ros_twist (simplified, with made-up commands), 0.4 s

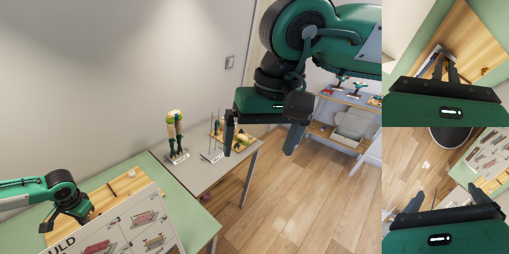R 400 -139 1247, 0 0 -100, 0 100 0, 110. L 480 374 837, 0 0 -100, 31 95 0, 14. Base. Camera 143 -1 1479, 82 -2 -57, -3 -100 0

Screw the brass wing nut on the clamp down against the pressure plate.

right_twist: {linear: {x: 0.000, y: 0.000, z: 0.000}, angular: {x: 0.00, y: 0.00, z: 0.00}}
right_gripper: {position: 0.110}
left_twist: {linear: {x: 0.000, y: -0.001, z: 0.000}, angular: {x: 0.00, y: 0.00, z: -2.24}}
left_gripper: {position: 0.008}
cmd_vel: {linear: {x: 0.000, y: 0.000}, angular: {z: 0.000}}
